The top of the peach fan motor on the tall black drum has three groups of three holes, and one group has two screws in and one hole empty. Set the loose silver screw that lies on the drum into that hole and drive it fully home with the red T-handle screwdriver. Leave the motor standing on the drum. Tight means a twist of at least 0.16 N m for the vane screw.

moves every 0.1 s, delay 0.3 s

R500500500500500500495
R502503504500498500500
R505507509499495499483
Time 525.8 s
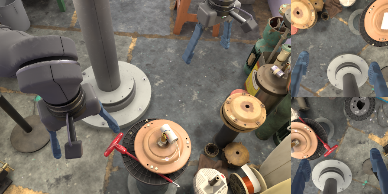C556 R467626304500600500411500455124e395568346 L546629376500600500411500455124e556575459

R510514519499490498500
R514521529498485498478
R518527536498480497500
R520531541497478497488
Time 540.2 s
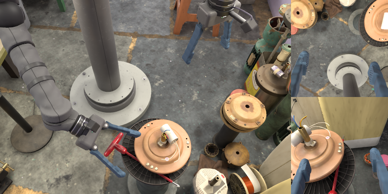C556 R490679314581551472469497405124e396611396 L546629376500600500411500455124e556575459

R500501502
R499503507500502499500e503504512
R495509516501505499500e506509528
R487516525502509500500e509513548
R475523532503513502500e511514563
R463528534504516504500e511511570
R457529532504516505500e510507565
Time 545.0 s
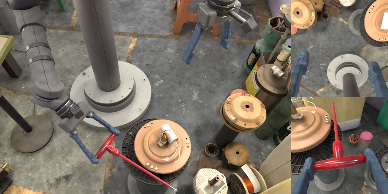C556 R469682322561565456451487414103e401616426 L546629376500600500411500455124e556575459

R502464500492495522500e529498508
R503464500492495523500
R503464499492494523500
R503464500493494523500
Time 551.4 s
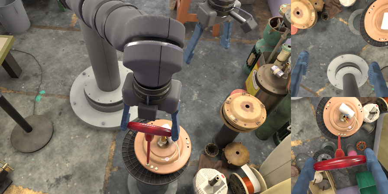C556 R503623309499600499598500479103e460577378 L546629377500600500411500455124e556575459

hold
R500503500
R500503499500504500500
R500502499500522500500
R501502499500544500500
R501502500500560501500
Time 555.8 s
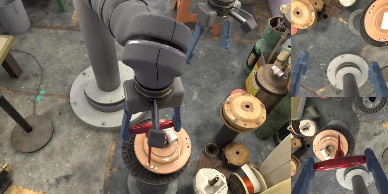C556 R504620308499600501407499462103e465572380 L546629376500600500411500455124e556575459

R500500501500433499500
R500500501500433499500
R499501501501433499500
R499501501500433499500
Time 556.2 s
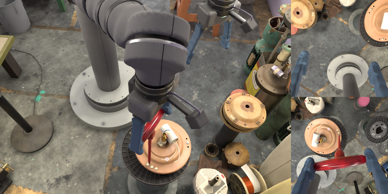C556 R504620308499600500461499408103e461575377 L546629376500600500411500455124e556575459

R499501501500433499500
R499501501500433499500
R499501501500433499500
R499501501500433499500
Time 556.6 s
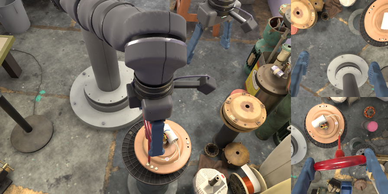C556 R504620309500600499538500407103e455578373 L546629376500600500411500455124e556575459

R498501500500433499500
R498501500500433499500
R499501499501433499500
R499500499501437499500
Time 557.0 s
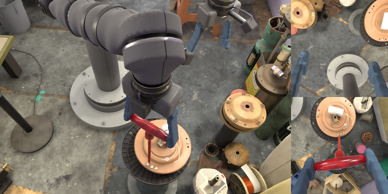C556 R504620309501600500588499453103e451578370 L546629376500600500411500455124e556575459

R499500499500455499500
R499500500500476499500
hold
R500500500500498500500
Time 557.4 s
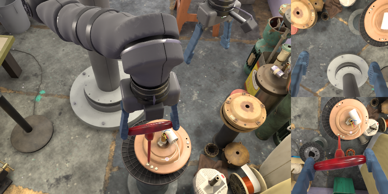C556 R503621309501600501593499536103e445578365 L546629376500600500411500455124e556575459

hold
hold
R500501502499500501500
R499502503498500501500
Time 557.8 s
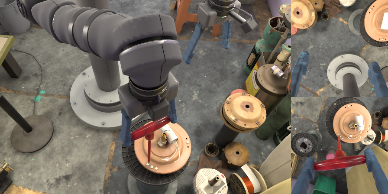C556 R503621309502600501588498548103e444578364 L546629376500600500411500455124e556575459

R500503503
R500503502
R500505501
R500506500500504500500
R500505500500522500500
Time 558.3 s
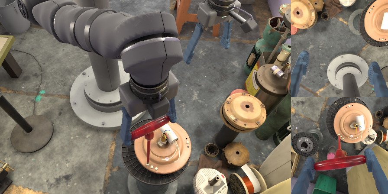C556 R503622310501600499588500548103e444579365 L546629376500600500411500455124e556575459

R500502500500543500500
R501503501500559500500
R501503501500566500500
R501503501500569500500
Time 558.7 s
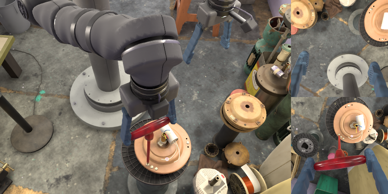C556 R503623310501600499593500536103e445579366 L546629376500600500411500455124e556575459

R501503501500569500500
R501503501500569500500
R501503500500569500500
R502503500500569500500
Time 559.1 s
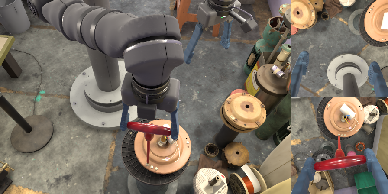C556 R503623310500600498593500463103e450580370 L546629376500600500411500455124e556575459

R502503500500569500500
R501502500500569499500
R500502500500569500500
R500502499500569500500
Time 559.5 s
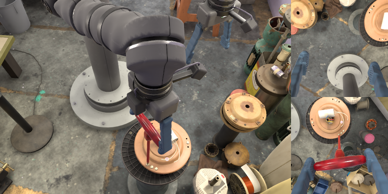C556 R503623309498600499547500412103e454579374 L546629377500600500411500455124e556575459

R500502499500569500500
R500502500500569500500
R499502500500568499500e512493508
R499502500500568499500e511493507
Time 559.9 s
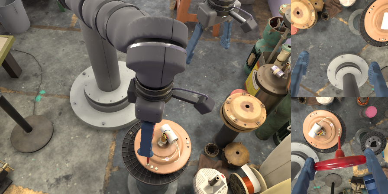C556 R504623309498600500461499408103e462575378 L546629376500600500411500455124e556575459

R499502500501568499500e511492506
R500502500501569499500e512491507
R500502501500569499500
R500502501500568499500
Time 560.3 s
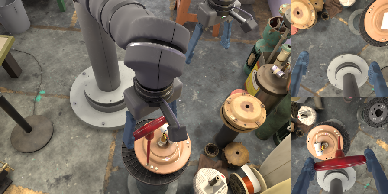C556 R503623309498600500407498464103e466573381 L546629376500600500411500455124e556575459

R500502501500564499500
R500498500500546498500
R500493500500522499500
R501492500500487499500
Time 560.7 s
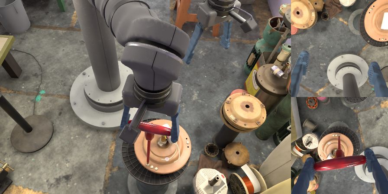C556 R503623309498600501409498542103e470569384 L546629377500600500411500455124e556575459

R501493500500459499500e493505495
R501497500500441500500
R500499500500435500500
R501499500501434500500
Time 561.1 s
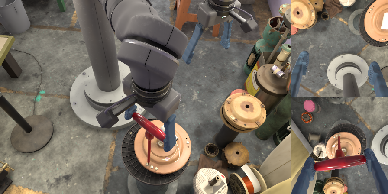C556 R503621309500600501418499558103e471568384 L546629376500600500411500455124e556575459

R501499501501433500500
R501499500501433500500
R501499501500433500500e485510490
R500499501500433500500
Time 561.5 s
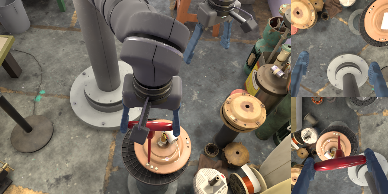C556 R503621309499600501401499487103e467571382 L546629376500600500411500455124e556575459

R500499501501433500500
R500499501501433500500
R500499501501433500500
R499500502501433500500
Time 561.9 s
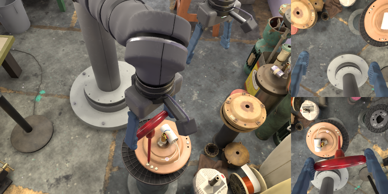C556 R504620309498600500439499421103e462575379 L546629376500600500411500455124e556575459

R499500501501433499500
R499500501501433499500
R499501501501433499500e480507486
R499501501500433500500
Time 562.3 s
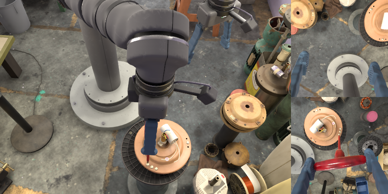C556 R504620310498600499513500401103e458577375 L546629376500600500411500455124e556575459

R498501500500433500500
R499501500501433500500
R499501500501433499500
R499501500501433499500
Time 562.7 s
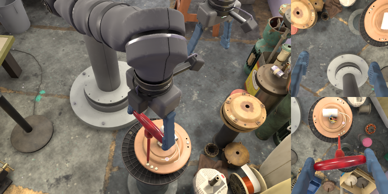C556 R503620310499600499580500439103e451579371 L546629376500600500411500455124e556575459

R498501499500433499500
R498501499500433500500
R499501499501437500500
R500500499501455500500
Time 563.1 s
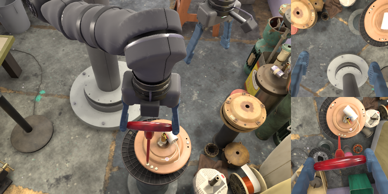C556 R503621310500600499599500513103e445579366 L546629376500600500411500455124e556575459

R500500499501476500500
R500500500
hold
hold
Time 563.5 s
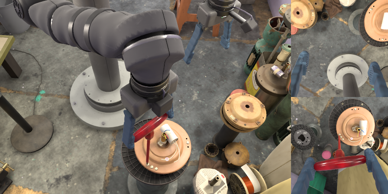C556 R503621310500600500570500571103e442578363 L546629376500600500411500455124e556575459

R500501500
R501503500
R501506500
R500507500500503500500
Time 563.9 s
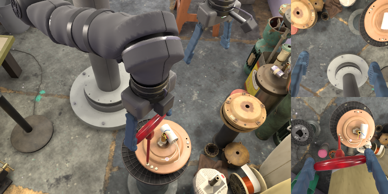C556 R503621310500600500568500574103e442578363 L546629376500600500411500455124e556575459

R500506501499521499500
R500503501499542499500
R501502501499558500500
R501502501500565500500e514505514
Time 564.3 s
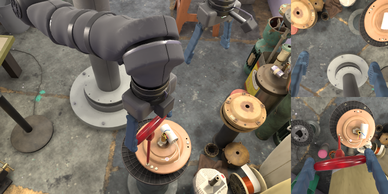C556 R503623310501600500572500569103e442578363 L546629376500600500411500455124e556575459

R502502501500567500500
R501502502500567500500
R502502501500567499500
R502502501500567499500
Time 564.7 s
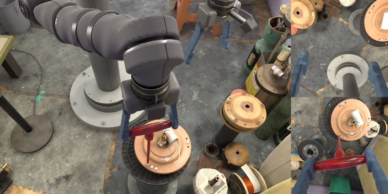C556 R503623310500600499600500507103e445579367 L546629376500600500411500455124e556575459

R502502501500567499500
R502502500500567499500
R502502500500567499500
R502502500500568499500
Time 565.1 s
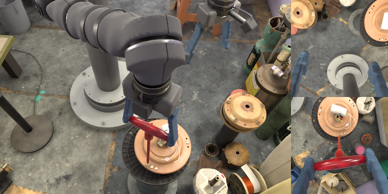C556 R503623310499600499576500435103e451580371 L546629376500600500411500455124e556575459

R502502500500568499500
R501502500500567500500
R500502499500567500500
R500502500500567500500
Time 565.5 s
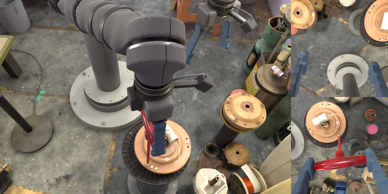C556 R504623309499600499518499402103e455578375 L546629376500600500411500455124e556575459

R499502500500567499500
R500502500501567499500
R500502500501567499500e512492506
R500502500501567499500
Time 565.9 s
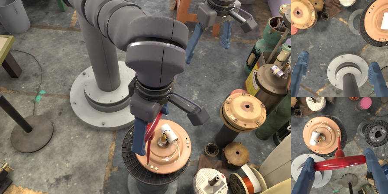C556 R504623309499600499436498423103e462576380 L546629376500600500411500455124e556575459

R500502500501566499500
R500502500501566498500
R500502501500566498500
R500501501500563498500
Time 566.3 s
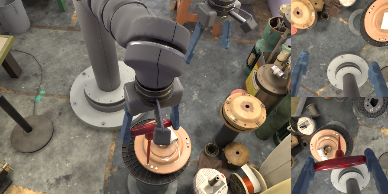C556 R503623309498600499400498491103e467573382 L546629376500600500411500455124e556575459

R500497501500545498500
R501493501500521498500
R501492500500487498500e498502499
R501494500500459500500
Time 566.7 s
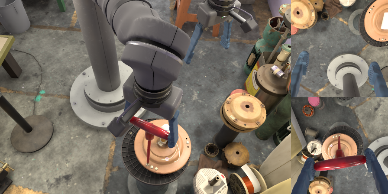C556 R503623309499600501418498558103e471569384 L546629376500600500411500455124e556575459

R501497499500442501500
R501498500500435500500
R501499501501433500500
R500499501501433500500
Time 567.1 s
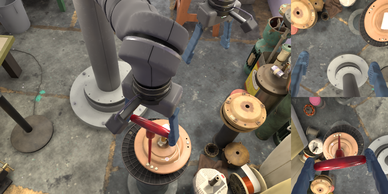C556 R503621309499600500405499530103e470570384 L546629376500600500411500455124e556575459

R501499500500433500500e485510490
R501499501500433500500e484510490
R500499501500433500500
R500499501501433500500
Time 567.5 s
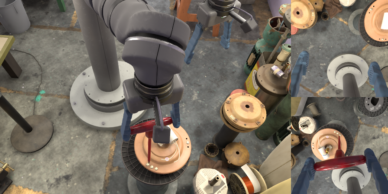C556 R504620309499600500411499454103e466573381 L546629376500600500411500455124e556575459

R500499501501433500500
R500500501501433500500
R499500501500433500500
R499500501500433500500e482508488
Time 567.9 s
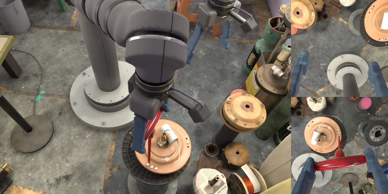C556 R504620309499600499470499405103e461576378 L546629376500600500411500455124e556575459

R499500501500433500500e480507487
R499501501500433500500
R499501501501433500500
R498501501501433500500
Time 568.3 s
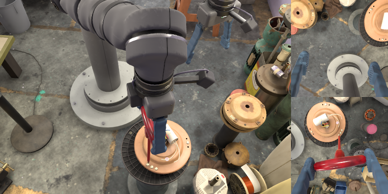C556 R504620310499600498546499411103e455578374 L546629376500600500411500455124e556575459

R498501500501433500500
R498501500501433500500
R499501499500433500500
R499501499500433500500
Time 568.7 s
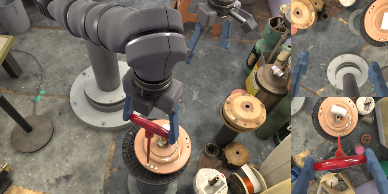C556 R503621310500600499595500470103e449579369 L546629376500600500411500455124e556575459

R499501499500433499500
R499501499501437500500
R499500499501455500500
R500500500501476500500
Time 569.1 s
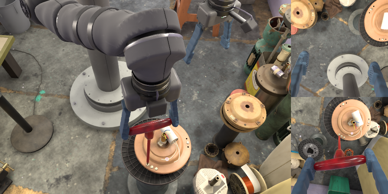C556 R503621310500600498589501546103e443579365 L546629376500600500411500455124e556575459

hold
hold
hold
hold
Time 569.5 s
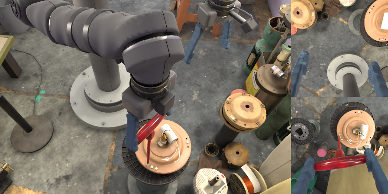C556 R503621310500600500564500577103e441578362 L546629376500600500411500455124e556575459

R500500500500495500500
R499500500500491500500
R499501500500488500500
R499501500500488500500
R499502500500491500500
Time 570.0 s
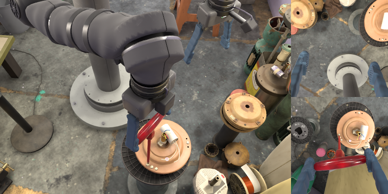C556 R503621310500600500561500580103e441577362 L546629376500600500411500455124e556575459

R500503500
R500505500
R500506501500503500500
R500505501500522499500
